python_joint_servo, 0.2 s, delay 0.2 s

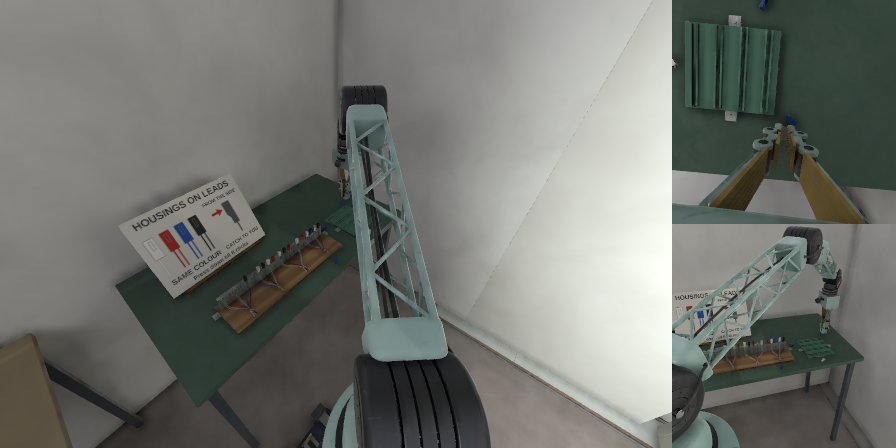R joints 47 69 52 0 59 -135, 740 -768 50, -1 1 -100, 100 -4 -1, 10. Torso joints 181. Camera 35 145 820, 49 -58 -65, -76 -64 0
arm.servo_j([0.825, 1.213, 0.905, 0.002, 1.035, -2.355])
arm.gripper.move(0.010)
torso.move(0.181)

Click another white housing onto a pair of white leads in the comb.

arm.servo_j([0.745, 1.087, 1.192, 0.001, 0.917, -2.263])
arm.gripper.move(0.000)
